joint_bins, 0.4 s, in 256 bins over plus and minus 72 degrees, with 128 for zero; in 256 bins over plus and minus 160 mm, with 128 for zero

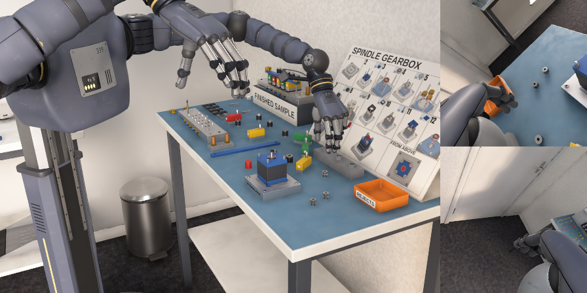R joints 100 43 -67 103 -109 97 -126, 560 -183 384, 0 0 -100, 100 0 0, 96, tips 15 -12 123, 21 106 124, 4 106 125, -13 107 122, -28 104 102. L joints 87 59 -102 81 112 -43 -36, 602 313 102, 0 0 -100, -68 73 0, 70, tips 15 -4 125, 24 -89 125, 7 -89 126, -10 -41 65, -21 -40 59. Torso joints 746. Base. Camera 939 -806 575, -47 80 -38, 87 49 -5

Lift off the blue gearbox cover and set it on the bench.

128 128 128 128 128 128 128 255 128 128 128 128 128 128 128 128 128 128 128 128 128 128 128 137 134 123 151 108 131 162 185 128 128 128 128 128 128 128 128 128 128 128 128 128 128 128 128 128 128 128
